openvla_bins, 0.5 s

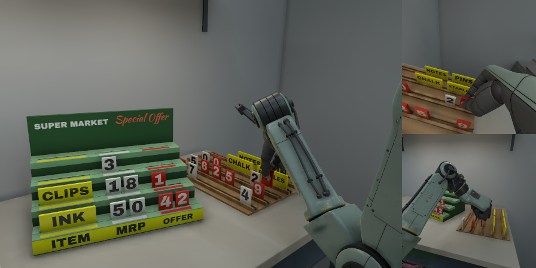R 190 101 896, -22 78 58, 83 -17 54, 0, tips 19 45 148, 22 65 150, 8 52 84, -14 49 74. Base. Camera 416, 3 -96 -27

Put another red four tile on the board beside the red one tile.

81 98 109 132 62 106 0 128 128 128 128 128 128 128 129 124 128 130 124 128 128 128
